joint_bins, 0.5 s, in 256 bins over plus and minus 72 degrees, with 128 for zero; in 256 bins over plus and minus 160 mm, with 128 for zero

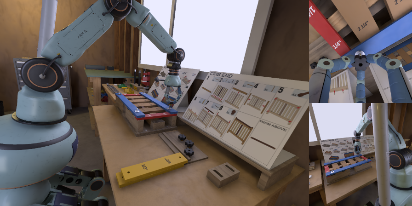R joints 0 25 88 0 56 -26, 523 0 135, 0 0 -100, 90 44 0, 27, tips 0 -22 146, 19 10 146, -19 11 146. Torso joints 158. Base. Camera 81 -641 340, 45 85 -28, 89 -44 8

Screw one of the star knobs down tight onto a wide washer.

128 130 129 128 125 129 23 128 128 128 128 128 128 128 128 128 128 128 128 128
